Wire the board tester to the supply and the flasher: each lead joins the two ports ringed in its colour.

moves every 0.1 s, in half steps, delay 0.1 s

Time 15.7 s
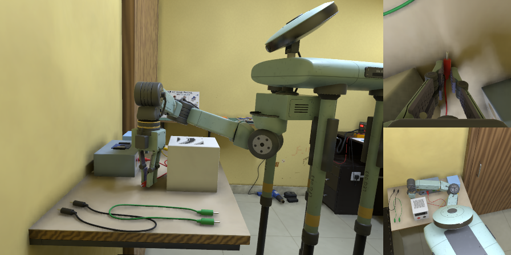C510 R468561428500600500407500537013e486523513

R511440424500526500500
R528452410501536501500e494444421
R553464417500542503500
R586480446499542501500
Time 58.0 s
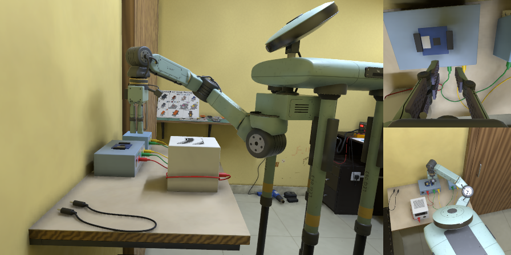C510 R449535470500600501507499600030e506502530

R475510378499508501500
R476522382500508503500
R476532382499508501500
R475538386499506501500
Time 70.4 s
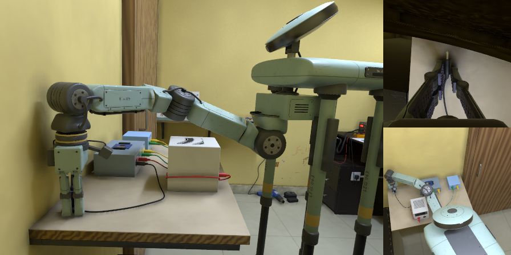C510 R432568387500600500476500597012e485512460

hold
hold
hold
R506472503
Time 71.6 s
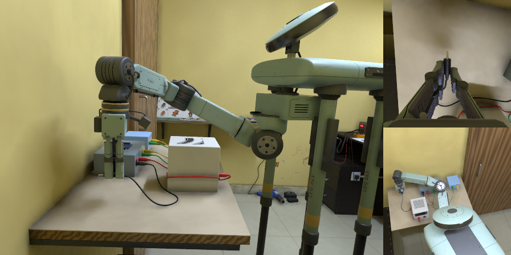C510 R454551409498600499483501599011e487506496

R552486608502508496500
R538492613500506497500
R525496617501506499500
R516498619501506499500
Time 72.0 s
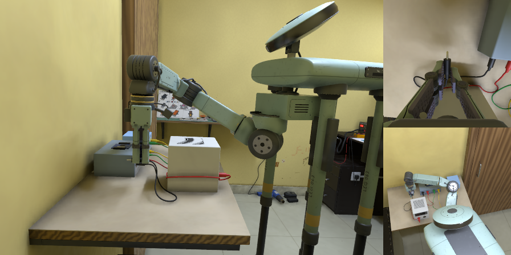C510 R464548433499600499488501599011e496505519

R515498618502506496500
R522498617500508497500
R537498609501506499500e571510584
R566496584501504499500
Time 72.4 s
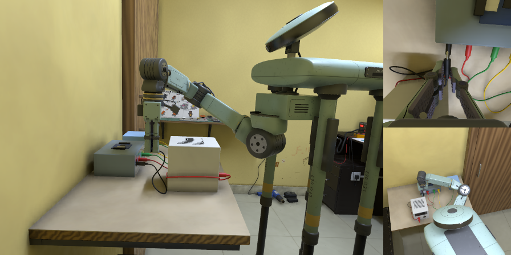C510 R468547458499600499494501600011e510509539

R593494552501504499500
R612494526
R617494508e551492531
R617492499e546488523
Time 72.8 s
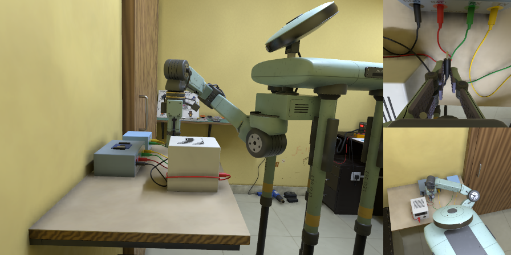C510 R489546468498600500496500600011e523508550

R618492496e543490520
R618492496e541492517
R620494494
R611500475e490494493
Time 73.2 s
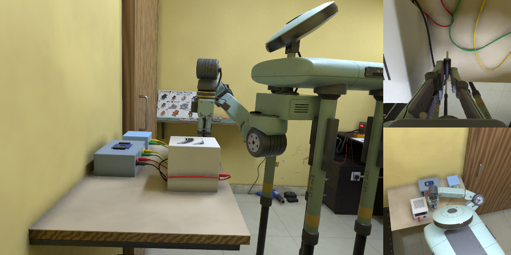C510 R514544467498600500496500600011e533506553

R599506450e463478469
R570514423e425464436
R541524409e397468408
R514536421e395496412
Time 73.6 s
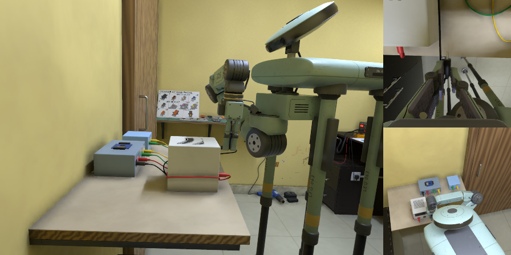C510 R533546455499600501496499600011e518499540

R499548446e411526435
R491552473e433546464
R489550488e461540488
R493532496
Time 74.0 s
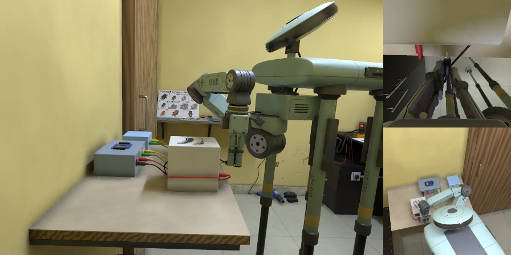C510 R532557446500600501496499600011e504506531

R497510497
hold
hold
hold
hold
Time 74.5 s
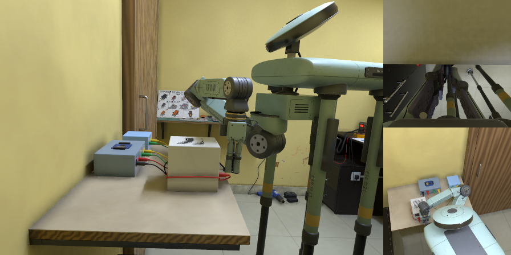C510 R531559446500600500496500600011e504507531

R496502498
R490502498500500503500
R486502500
R483500500
R480500499
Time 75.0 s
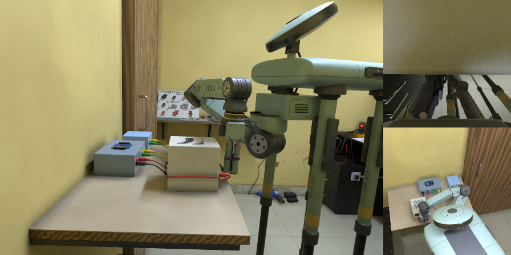C510 R529560445499600500496500600011e504507532

R480500499
R477500499
R477500499
R480500499
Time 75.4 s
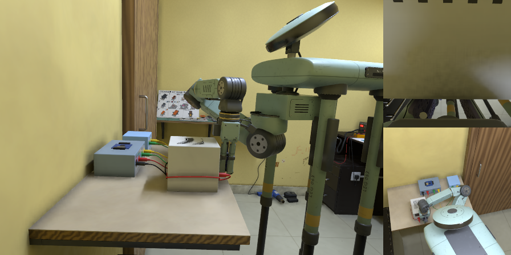C510 R525559445500600500495500600012e503509532

R480500499500500503500
R483502500
hold
hold
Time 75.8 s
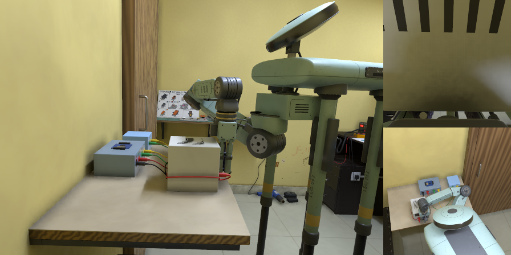C510 R524559445500600500495500600011e503510532

R496502498
R503502500
hold
R503502500
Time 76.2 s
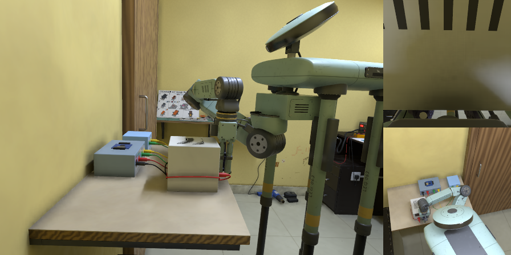C510 R524559445499600500495500600011e503509532

hold
hold
R503500500500500500519
hold
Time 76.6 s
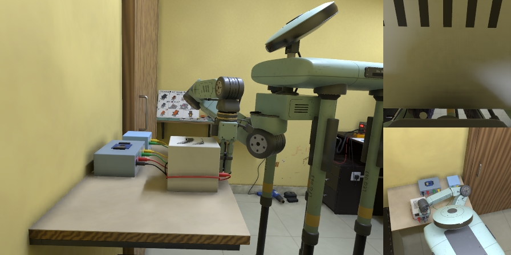C510 R524559445499600500495500600013e503509532

hold
hold
hold
hold
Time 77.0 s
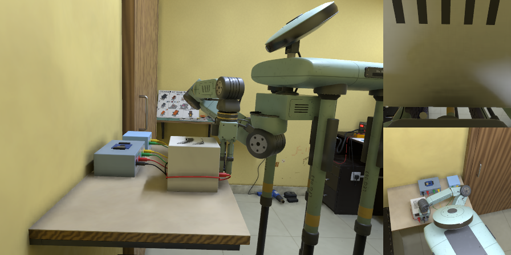C510 R524559445499600500495500600030e503509532

hold
hold
R501492499
R501482499
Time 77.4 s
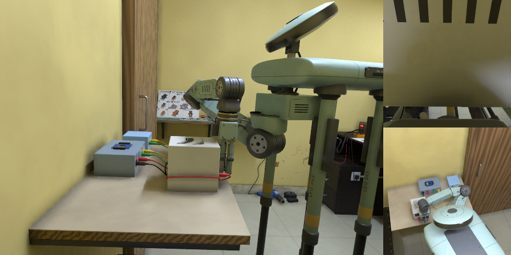C510 R525559445499600500495500600030e503509532

R500472500
R500464500
R500458500
R500460500e509482497
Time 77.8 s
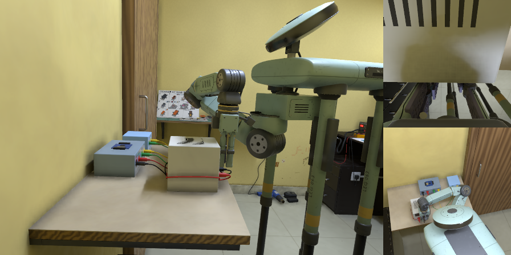C510 R525551445499600500495500600031e504507531

R500476500
hold
R500500500
hold
R500496500
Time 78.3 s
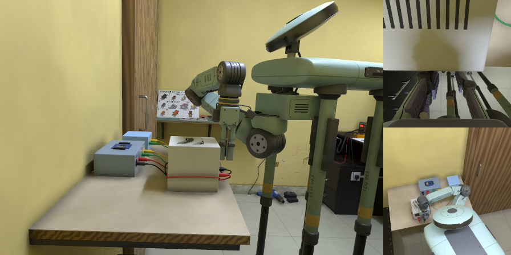C510 R525548445499600500495500600031e505505531

R500470500
R501438501
R503412511500500497500
R502402528e522478506
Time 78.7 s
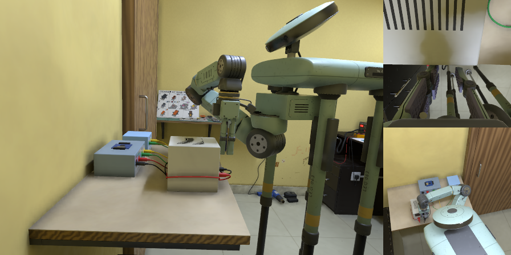C510 R525539446499600500495500600031e506502530

R504422562501504499500
R507458589
R506480588501504499500
R505494567501504499500e535528549
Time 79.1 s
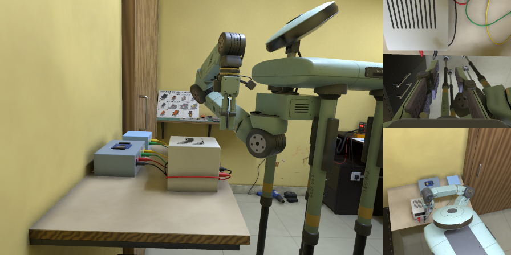C510 R526525460500600499497501600031e512507540

R503500538e530512532
R501500513
hold
hold
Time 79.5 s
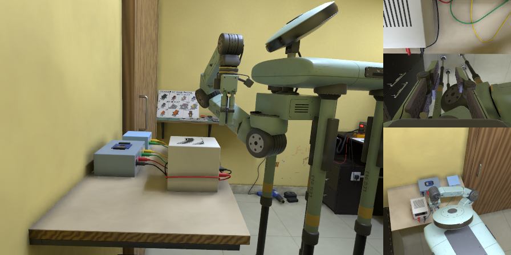C510 R526524466500600500498500600031e516508544

hold
hold
hold
hold
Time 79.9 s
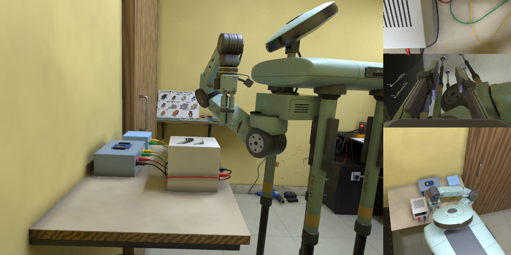C510 R526525466500600500498500600031e516508544

hold
hold
hold
hold
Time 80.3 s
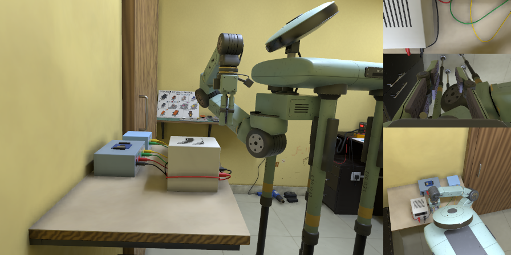C510 R526525466500600500498500600031e516508544

done
